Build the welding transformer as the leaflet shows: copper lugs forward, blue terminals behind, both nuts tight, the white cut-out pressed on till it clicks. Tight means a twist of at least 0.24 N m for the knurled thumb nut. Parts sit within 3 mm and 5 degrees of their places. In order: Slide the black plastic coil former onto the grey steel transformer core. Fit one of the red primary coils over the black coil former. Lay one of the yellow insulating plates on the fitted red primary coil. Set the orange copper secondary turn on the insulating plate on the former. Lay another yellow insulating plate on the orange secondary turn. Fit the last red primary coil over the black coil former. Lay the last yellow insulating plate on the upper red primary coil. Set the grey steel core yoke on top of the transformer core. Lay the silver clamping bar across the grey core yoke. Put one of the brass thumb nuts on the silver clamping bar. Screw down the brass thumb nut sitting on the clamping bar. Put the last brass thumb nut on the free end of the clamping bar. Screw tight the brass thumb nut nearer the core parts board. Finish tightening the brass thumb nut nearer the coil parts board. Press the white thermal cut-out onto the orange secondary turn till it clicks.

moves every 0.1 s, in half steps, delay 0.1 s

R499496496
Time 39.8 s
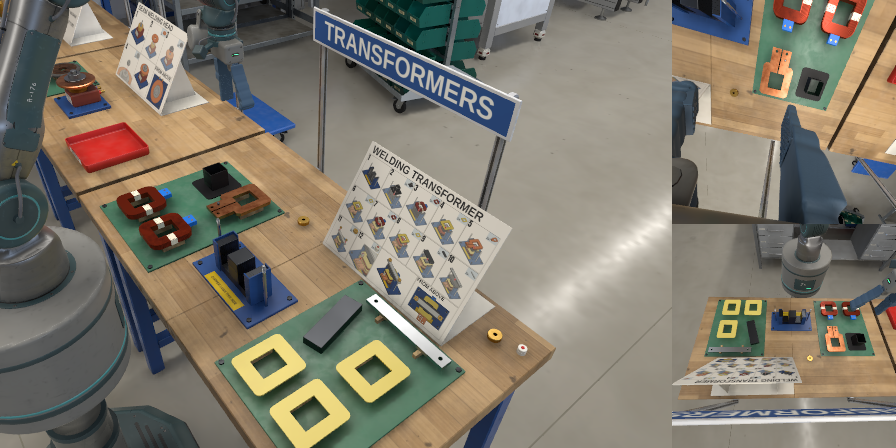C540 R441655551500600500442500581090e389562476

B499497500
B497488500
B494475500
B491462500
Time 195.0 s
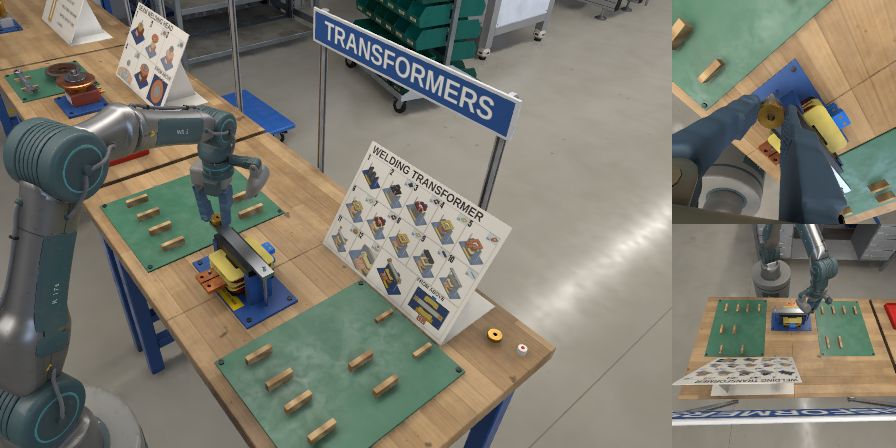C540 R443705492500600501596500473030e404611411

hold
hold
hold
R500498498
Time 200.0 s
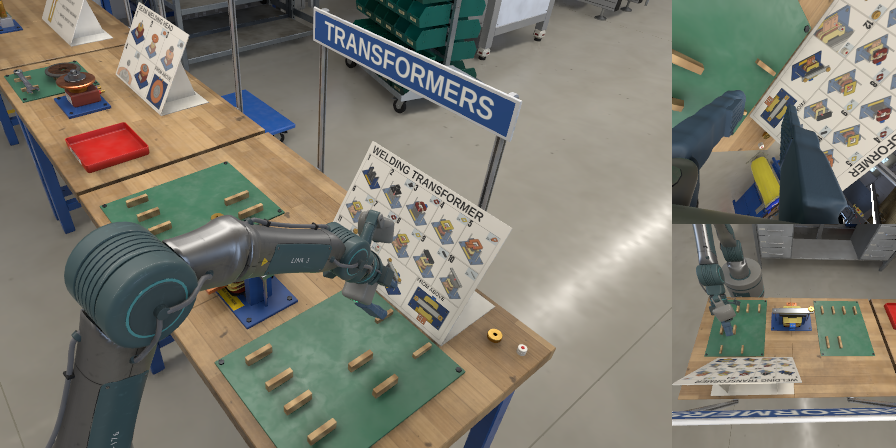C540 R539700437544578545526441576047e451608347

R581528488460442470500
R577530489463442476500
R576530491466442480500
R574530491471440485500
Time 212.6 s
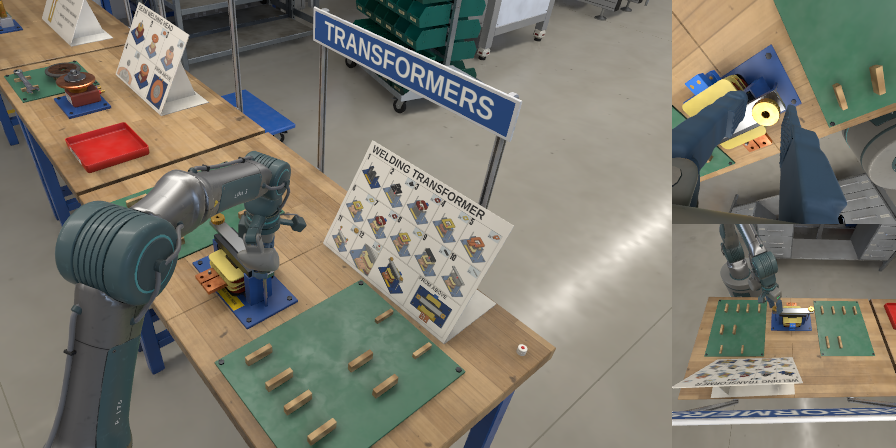C540 R470704448495600501497501400045e440611363

R521498504503394493500
R516498509502394498500
R510498512500404500500
R506498509500420500500
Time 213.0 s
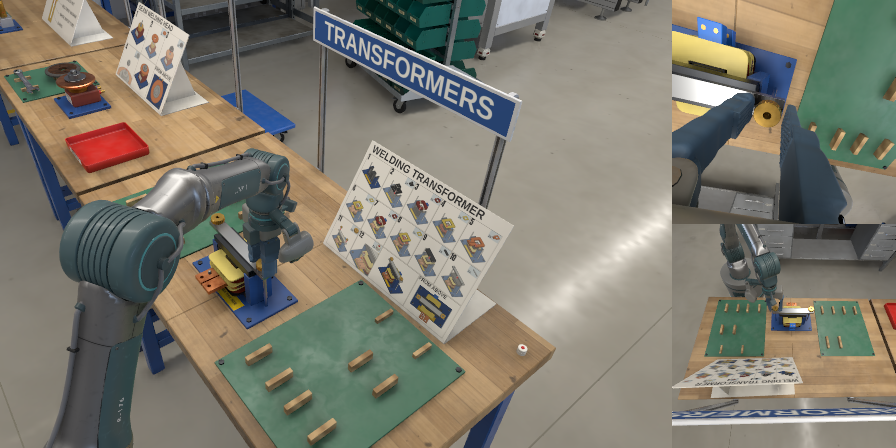C540 R474704450499600500565500424037e441612365

R503496504500452500500
R502496500502480500500
hold
hold
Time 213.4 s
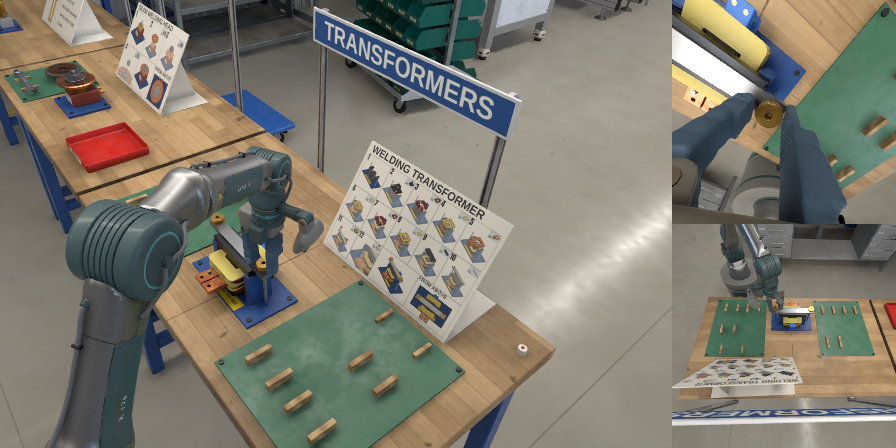C540 R474704451499600500585500447037e441613367

hold
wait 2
R495496497500516500487
R491496495500538498500
R488498492500574498500
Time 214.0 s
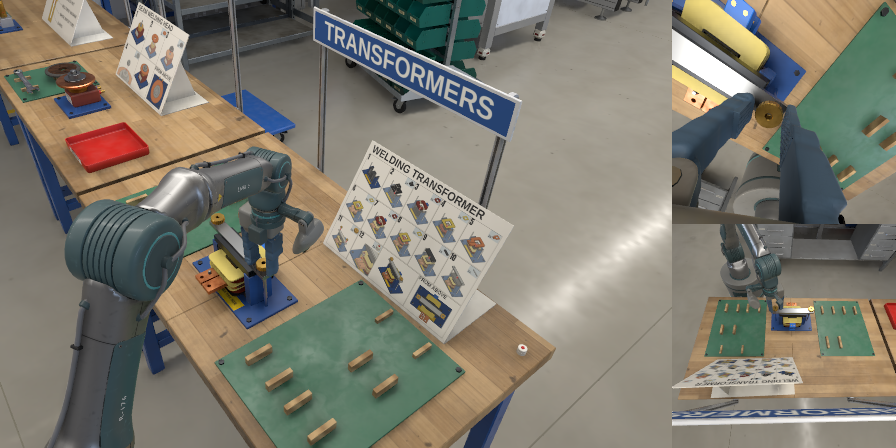C540 R474704451499600500583501444036e441613366

R488498488500606500500
R484498491500622500500
R483498493500624500491
R483498497500626500500
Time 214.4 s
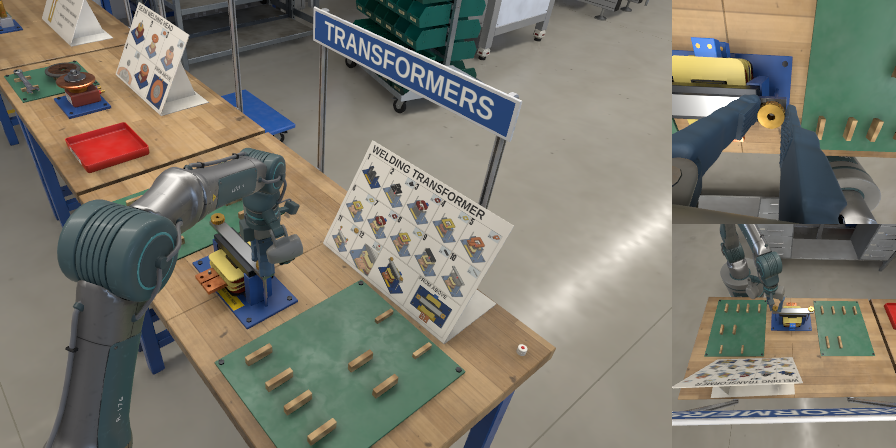C540 R472704450500600500531500405031e440612365

R482498501500626502500
R485498505500626502500
R485498507500624500500
R488498510502624500500
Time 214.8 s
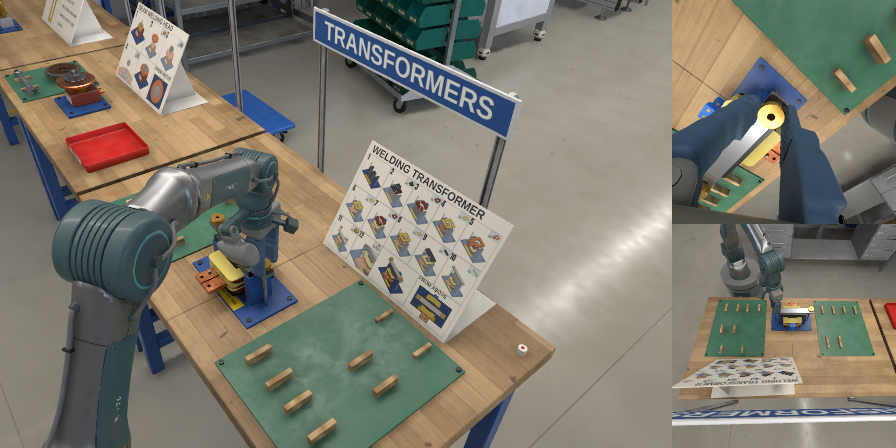C540 R468704451500600499446500416030e438612365

R492498512502626500500
R494498513502626500500
R498498514502626500500
R502498514502626500500
